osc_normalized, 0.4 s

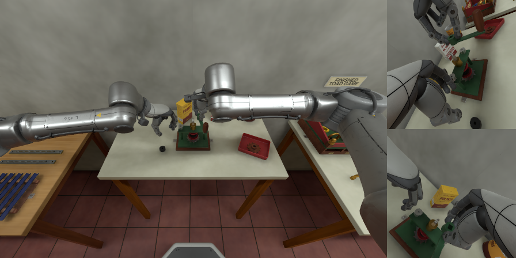R 598 -26 944, 1 0 -100, 97 23 1, 16, tips 16 33 134, 26 65 135, 6 65 135, -11 47 60. L 573 116 882, 0 0 -100, -68 73 0, 43, tips 14 -21 134, 26 -80 135, 7 -80 135, -11 -44 71. Base. Head 0 46. Camera 136 1 1342, 69 0 -72, 0 -100 0

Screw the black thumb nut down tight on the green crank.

[0.059, 0.155, -0.013, 0.006, -0.003, -0.336, 0.99, 0.000, 0.000, 0.000, 0.000, 0.000, 0.000, 0.000, 0.000, 0.000, 0.000, 0.000, 0.000, -0.103, 0.165, -0.400, 0.003, -0.007, 0.172, 0.18, 0.000, 0.000, 0.000, 0.000, 0.000, 0.000, 0.000, 0.000, 0.000, 0.000, 0.000, 0.000, 0.000, 0.000, 0.000, 0.000, 0.000]
